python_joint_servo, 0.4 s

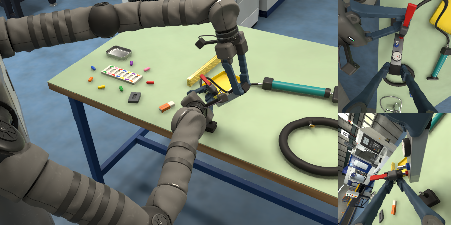R joints 43 25 -58 92 -143 26 -134, 663 56 129, 62 74 -26, 40 -59 -71, 11. L joints 89 -6 -78 31 -126 97 -51, 726 -52 197, 16 -22 -96, 85 53 2, 31. Camera 164 -892 915, 28 73 -63, 91 -41 -8
right.servo_j([0.744, 0.444, -1.009, 1.610, -2.503, 0.447, -2.340])
right.gripper.move(0.011)
left.servo_j([1.546, -0.100, -1.356, 0.547, -2.198, 1.685, -0.898])
left.gripper.move(0.031)

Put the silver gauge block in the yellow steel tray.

right.servo_j([0.743, 0.447, -1.007, 1.618, -2.508, 0.452, -2.337])
right.gripper.move(0.024)
left.servo_j([1.546, -0.098, -1.355, 0.550, -2.198, 1.683, -0.897])
left.gripper.move(0.000)
